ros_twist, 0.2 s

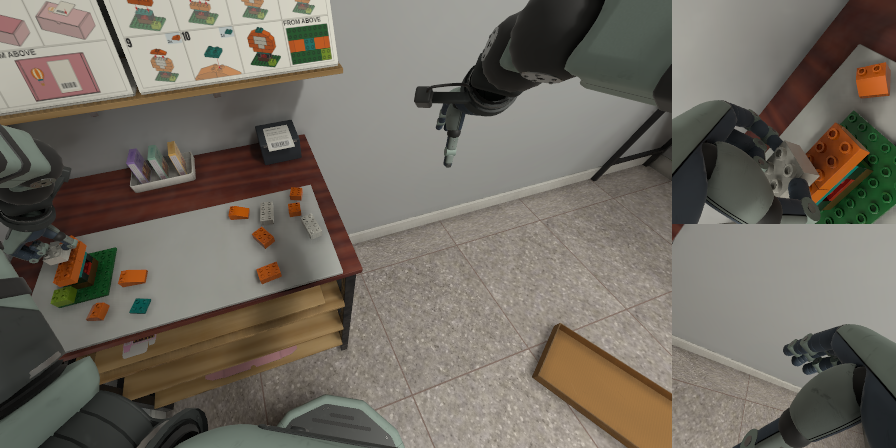R 550 -116 1104, 0 0 -100, 100 0 0, 81, tips 13 -10 103, 18 89 104, 3 90 105, -11 90 102. L 353 610 904, 4 -9 -100, 44 -89 10, 17, tips 14 -19 91, 14 -59 92, 5 -38 53, -8 -35 48. Base. Camera 129 11 1398, 60 8 -79, 14 -99 0

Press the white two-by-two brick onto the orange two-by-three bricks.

right_twist: {linear: {x: -0.001, y: 0.004, z: 0.001}, angular: {x: 0.00, y: 0.00, z: 0.00}}
right_gripper: {position: 0.081}
right_thumb: {thumb_x: 0.000, thumb_y: 0.000, thumb_z: 0.000}
right_index: {index_x: 0.000, index_y: 0.000, index_z: 0.000}
right_middle: {middle_x: 0.000, middle_y: 0.000, middle_z: 0.000}
right_ring: {ring_x: 0.000, ring_y: 0.000, ring_z: 0.000}
left_twist: {linear: {x: 0.005, y: -0.005, z: -0.005}, angular: {x: 0.00, y: 0.00, z: 0.00}}
left_gripper: {position: 0.001}
left_thumb: {thumb_x: 0.000, thumb_y: 0.000, thumb_z: 0.000}
left_index: {index_x: 0.000, index_y: 0.000, index_z: 0.000}
left_middle: {middle_x: 0.000, middle_y: 0.000, middle_z: 0.000}
left_ring: {ring_x: 0.000, ring_y: -0.005, ring_z: -0.004}
cmd_vel: {linear: {x: 0.000, y: 0.000}, angular: {z: 0.00}}
